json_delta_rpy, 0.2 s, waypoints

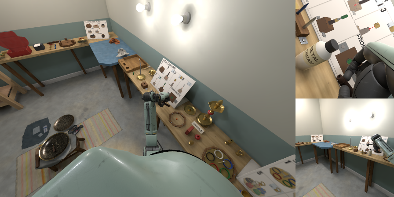R 572 279 76, 19 -32 -93, 98 14 15, 4, tips 22 39 128, 25 69 131, 8 54 76, -13 52 68. Base. Head 41 50. Camera 88 51 770, 48 42 -77, 66 -75 0

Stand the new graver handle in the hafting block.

{"arm": {"position": {"x": -6.7, "y": 15.5, "z": 21.7}, "rotation": {"roll": 7.5, "pitch": 2.7, "yaw": -4.3}, "grip": 0.00, "thumb": {"thumb_x": 1.1, "thumb_y": 7.3, "thumb_z": -2.9}, "index": {"index_x": 0.9, "index_y": -6.5, "index_z": -3.5}, "middle": {"middle_x": 0.0, "middle_y": -0.6, "middle_z": 0.6}, "ring": {"ring_x": 0.0, "ring_y": -0.5, "ring_z": 0.0}}}
